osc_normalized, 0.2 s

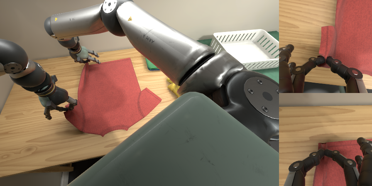R 768 -133 62, 36 -17 -92, -40 -92 1, 0, tips 0 -10 144, 23 77 145, 0 3 144, -23 78 145. L 489 66 99, 1 1 -100, -40 -92 -1, 0, tips 0 9 142, 23 -77 145, 0 -8 143, -23 -78 145. Base. Head -38 57. Camera 111 -43 594, 42 -33 -85, -62 -79 0

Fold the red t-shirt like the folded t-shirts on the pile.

[-0.006, -0.007, 0.024, 0.000, 0.000, 0.000, 1.00, 0.000, 0.000, 0.000, 0.000, 0.000, 0.000, 0.000, 0.000, 0.000, 0.000, 0.000, 0.000, -0.022, -0.073, 0.050, 0.000, -0.001, -0.006, 1.00, 0.000, 0.000, 0.000, 0.000, 0.000, 0.000, 0.000, 0.000, 0.000, 0.000, 0.000, 0.000, 0.000, 0.000, 0.000, 0.000, 0.000]
